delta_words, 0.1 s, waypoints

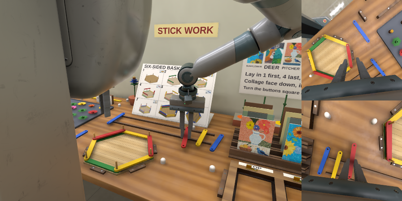R 140 402 734, 2 100 9, -96 -1 29, 17. L -196 318 783, 0 100 0, -54 0 84, 36. Base. Camera 440, 0 32 95, 100 1 0

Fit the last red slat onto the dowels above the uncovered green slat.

R left 40 up 40 near 20 tipnear 1 ccw 11 close 17 L left 25 away 20 tipaway 0 B500500500
